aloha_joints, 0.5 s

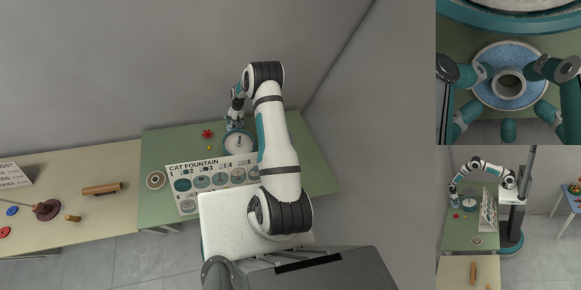R joints 5 64 80 0 36 -38, 665 -53 55, 0 0 -100, 84 55 0, 58, tips 0 -37 146, 35 -12 146, 21 30 146, -21 30 146, -35 -11 146. Torso joints 827. Base. Head -10 60. Camera 10 175 957, 49 -9 -87, -17 -98 0
[0.088, 1.122, 1.392, -0.004, 0.622, -0.666, 0.37, 0.000, -0.037, 0.146, 0.035, -0.012, 0.146, 0.021, 0.030, 0.146, -0.021, 0.030, 0.146, -0.035, -0.011, 0.146, 0.827, 0.000, 0.000, 0.000, -0.175, 1.045]

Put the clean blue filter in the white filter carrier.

[0.086, 1.155, 1.370, -0.004, 0.609, -0.666, 0.33, 0.000, -0.032, 0.146, 0.031, -0.011, 0.146, 0.019, 0.027, 0.146, -0.019, 0.027, 0.146, -0.031, -0.010, 0.146, 0.827, 0.000, 0.000, 0.000, -0.175, 1.045]
